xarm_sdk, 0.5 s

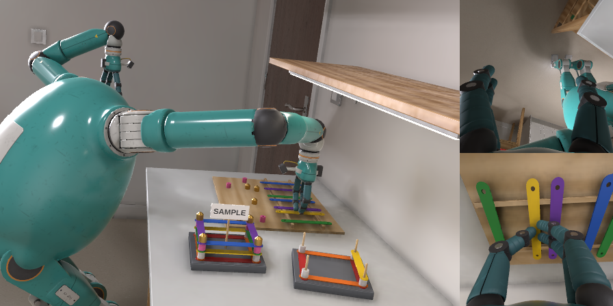R 563 -367 36, 0 0 -100, 47 88 0, 1, tips 0 -9 146, 12 9 147, -12 9 147. L 264 390 236, 0 -1 -100, 0 -100 1, 126, tips 0 75 145, 12 -74 147, -12 -74 147. Base. Camera -450 -1351 537, 58 78 -25, 82 -57 11
right.set_servo_cartesian([562.7, -366.5, 35.8, -179.9, -0.1, 152.1])
right.set_gripper_position(4)
right.move_thumb(0.0, -8.8, 146.2)
right.move_index(11.5, 8.5, 147.3)
right.move_middle(-11.5, 9.2, 146.7)
left.set_servo_cartesian([264.1, 389.9, 235.8, 179.4, 0.2, -0.1])
left.set_gripper_position(850)
left.move_thumb(0.0, 75.1, 145.4)
left.move_index(11.5, -74.0, 146.6)
left.move_middle(-11.5, -74.0, 146.6)
base.move(0.0, 0.0, 0.0)

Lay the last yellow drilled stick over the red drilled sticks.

right.set_servo_cartesian([559.6, -370.2, 54.6, -179.9, -0.1, 151.4])
right.set_gripper_position(0)
right.move_thumb(0.0, 6.1, 137.7)
right.move_index(11.5, -3.4, 140.9)
right.move_middle(-11.5, -2.6, 142.0)
left.set_servo_cartesian([264.5, 390.0, 235.9, 179.4, 0.2, -0.1])
base.move(0.2, 0.2, 0.0)
